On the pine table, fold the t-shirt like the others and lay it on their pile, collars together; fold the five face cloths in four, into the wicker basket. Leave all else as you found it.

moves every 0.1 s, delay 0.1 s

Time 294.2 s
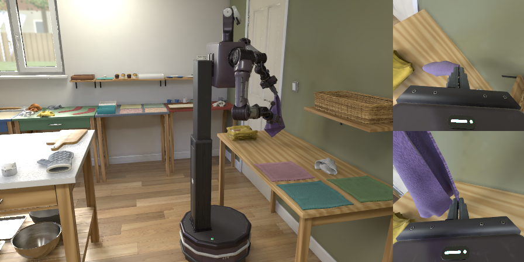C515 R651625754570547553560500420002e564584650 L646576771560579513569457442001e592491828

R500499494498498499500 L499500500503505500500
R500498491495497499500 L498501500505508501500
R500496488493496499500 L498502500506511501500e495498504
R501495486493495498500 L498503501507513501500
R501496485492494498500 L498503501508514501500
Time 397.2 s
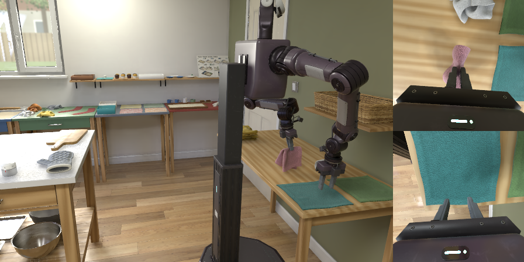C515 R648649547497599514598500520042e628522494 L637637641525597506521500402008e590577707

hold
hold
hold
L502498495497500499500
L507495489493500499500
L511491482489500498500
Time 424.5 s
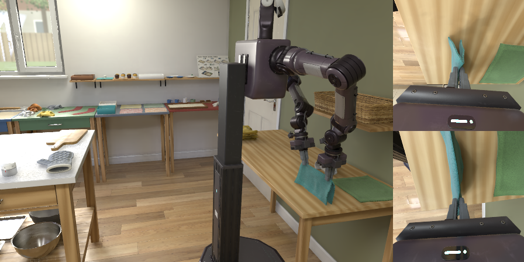C515 R651639551507598516598490519004e623517492 L642639595516595472597491524004e642545685

R506489525500500496500 L506489526501499496500
R505495525501501497500 L505495525501499496500
R505498525501501497500 L505498525501499497500
R504499525501500497500 L505500525501499497500
R504499526501500497500 L504500526500499497500e496489521
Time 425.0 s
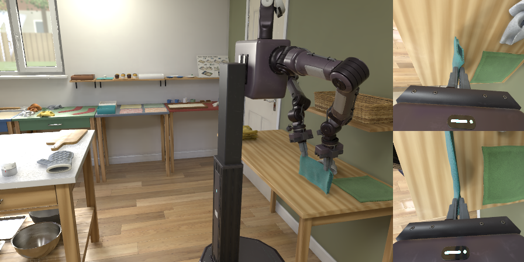C515 R655634565512598517597484518004e628520494 L645634609522594474596485525004e641540698

R504500528500501497500 L504500528500499497500
R504500529500501497500e524513515 L505500529501499497500
R504500529501500496500e523511516 L505500530501499497500
R505500530501500496500 L504500530501499497500
R504500531500501497500 L504501532501499497500
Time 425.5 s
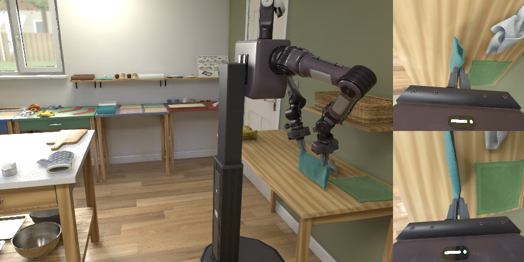C515 R658634580518597518596479518004e640527501 L648634624527593475594480526004e637534710

R504500531500501497500 L504501532500499497500
R504501531501500497500 L504501532500499497500
R503501530501500497500 L503501530501499497500e478498525
R502501523 L502501523e478503522
R501500515500501498500 L501501516500500498500e484503513
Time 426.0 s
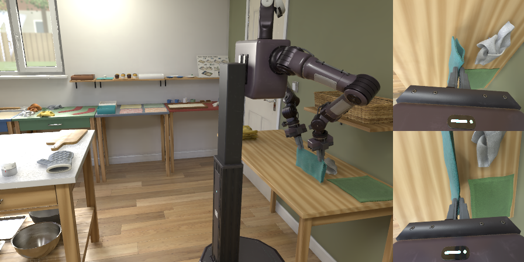C515 R661635597523596519595474517004e651535513 L651635641532592476593475528004e628530724

R500500507 L500500508e492501506
hold
hold
hold
hold
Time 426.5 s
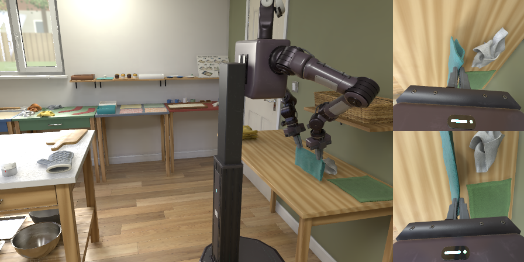C515 R661635601524595519595473516004e653538517 L652635645533591476592474528004e624531728

L499500500
R499499499 L499501500
hold
hold
L499499500
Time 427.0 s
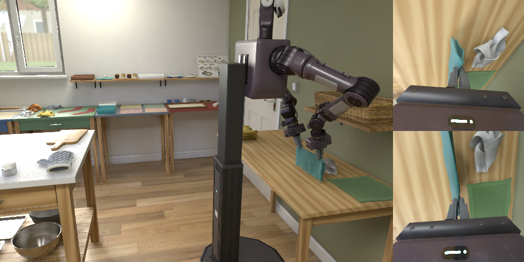C515 R661635601524595519595473516004e653537516 L652636645533591476592474528004e624531728

hold
hold
hold
hold
hold
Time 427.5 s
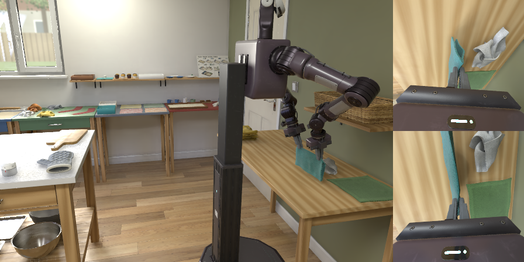C515 R661635601524595519595473516004e653537516 L652635645533591476592474528004e624531728

R499500500
hold
hold
hold
hold
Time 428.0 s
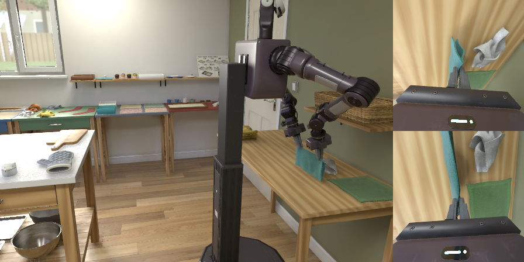C515 R661636601524595519595473516004e653537516 L652635645533591476592474528004e624531728

R498504501500500499500 L498504502
R497509502 L497509503501499499500
R494513502500500498500 L493513502501499498500e494512500
R490514500501500497500 L489514501e487518503
R482511498501500497500 L483512498500499497500e483520505
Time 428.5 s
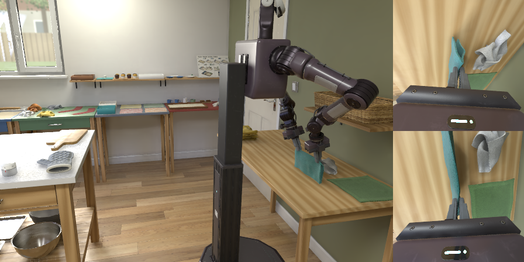C515 R660640601525595519594471516004e653539518 L650640645534591477592473528004e623534728

R476508496501501496500 L477509496500499496500e483520503
R475508495501501495500 L475508495501499495500e484519502
R477510495501501495500 L476510495501498495500e485520499
R479512496501501495500 L478512496501498495500e487520496
R480514496501501495500e499512508 L480514496501498495500e489520493
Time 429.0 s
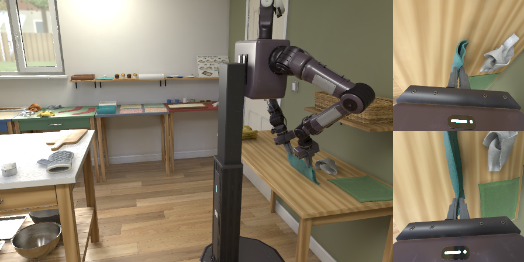C515 R648646599532592520592465514004e650543517 L638646643541589479589466530004e614545729

R482516496502501495500e496517509 L481516497501498495500e491521490
R483517496502501494500e495520511 L483517497501499495500e492522488
R485518496501501494500e493523512 L485519497501499494500e491523487
R487519497501501494500e489524512 L486520497501498494500e488524485
R489520498501501495500e487523510 L488520498501498495500e486523486
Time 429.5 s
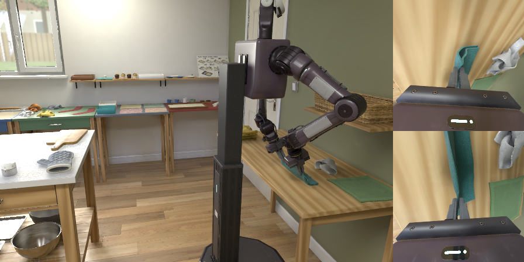C515 R639656597541589522589456513004e648553522 L629656641549585482585458531004e608557724

R491519499501501495500e485521508 L491518498501498496500e485520488
R494515499501501496500e487516505 L494514499501499497500e487515491
R496510499e491510503 L496510500500499497500e491510493
Re495504501 L498505500e495505496
R500501500500500499500 L499501500
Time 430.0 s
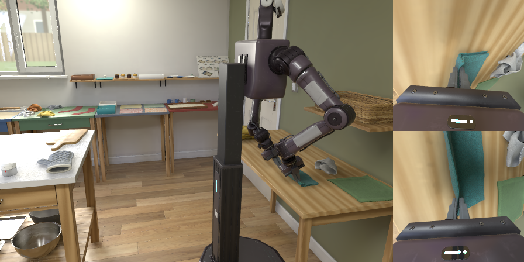C515 R635664596546586522586451511004e641562526 L625664641554582484582452533004e601566718

hold
hold
R499499500
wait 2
R499499500500500499522 L499500500501500500522
hold
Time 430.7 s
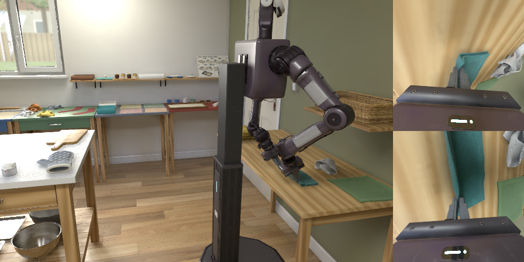C515 R635664596546586522586451511004e641563526 L625664641554582484582453533004e601567717

R499500500500500500500
hold
hold
hold
hold
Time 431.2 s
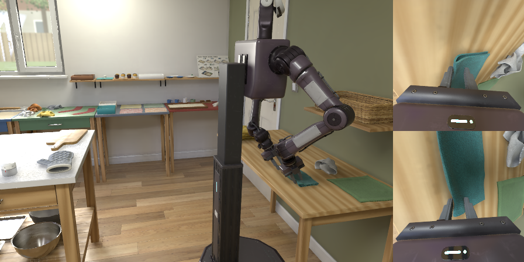C515 R635664596546586522586450511026e641563526 L625664641554583485582452533026e601567717

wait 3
R496494498e495499494 L496494501e493499505
R493489497e491499489 L492489502e486499509
R492487496e489499488 L490487503e484499509
R492486497e488499488 L490487502e483499509
R492487496e487499488 L492488503e483499508
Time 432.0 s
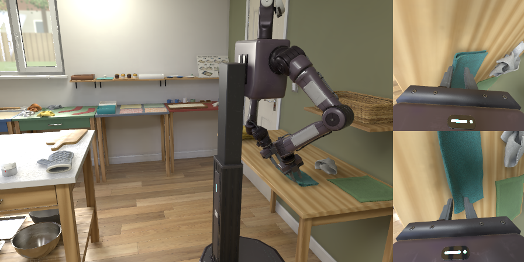C515 R633660595546586523586451511026e637562523 L623660641554583485582453533026e596567720

R493488496e488499490 L492489503e484498507
R496492498e493499494 L495492501e490499504
hold
hold
hold
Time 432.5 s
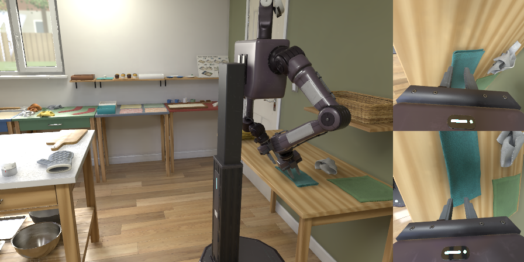C515 R630656594546586522586451511026e633562518 L620656642554583485582452533026e590566723

hold
R500497502499498500532 L499498502
R501493504497494500500 L499496505500500501500
R502489506495490500500 L500493509500501503500
R503486508493487501500 L501490511500501503500
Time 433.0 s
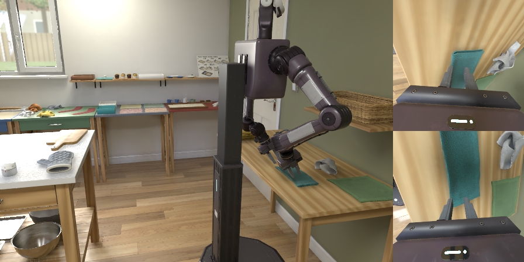C515 R631654595545586523586451516026e634561518 L620655643554583485582453533026e589565724

R504485509492485501500 L501489512500501504500
R504486509491484501500 L501490513501501504500
R503487510491484501500 L500490513501501504500
R504488510491484501500 L500491512501501504500
R503491510491484501500 L500492512501501504500
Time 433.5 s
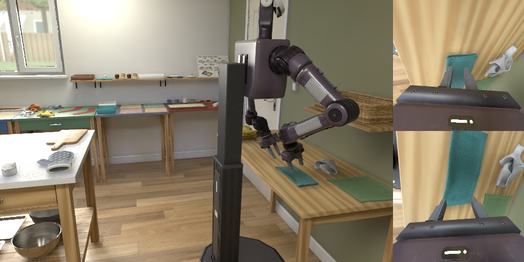C515 R633647600537590521578457546058e639556517 L621650650547587484586459531026e588556732

R503494510492484501500 L501492512501501504500
R503497510492483500500 L501493511500501504500
R503499509492483500500 L502494511500501503500
R503500510493483500500 L500495511501501503500
R502500510493483499500 L501495511502501502500
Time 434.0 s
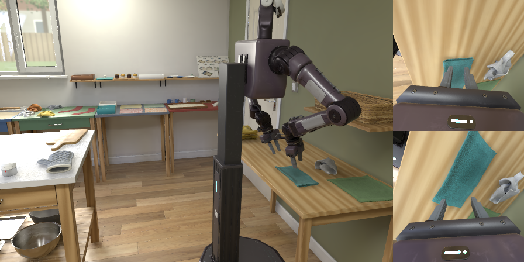C515 R636644606531594516559468574058e639556517 L622646656541590485589465529026e585548738

R503501510493483499500 L501495511501501502500
R503502510493482499500 L501495510501500503500
R503502510493482499500 L501496510501500503500
R503502510493483499500 L501496510501501502500
R503503510492483499500 L501496510501501502500
